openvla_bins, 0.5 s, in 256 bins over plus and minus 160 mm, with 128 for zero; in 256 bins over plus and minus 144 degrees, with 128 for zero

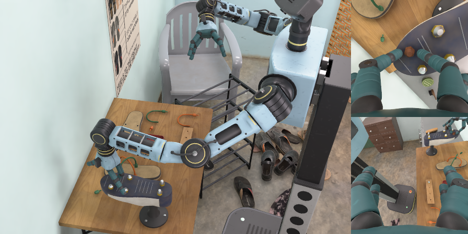R 124 -252 1675, -1 95 -30, -97 6 22, 112, tips 19 -66 131, 19 66 131, -19 66 131, -19 -66 131. L -231 213 1503, 0 75 66, 73 46 -51, 23, tips 19 20 131, 19 -20 131, -19 -94 113, -19 94 113. Base. Camera 1341, 0 -75 -66

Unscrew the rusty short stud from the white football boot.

128 128 128 128 128 128 255 128 128 128 128 128 128 128 128 128 128 128 128 123 118 137 128 164 160 53 128 128 128 128 128 128 128 128 128 128 128 128 128 128 128
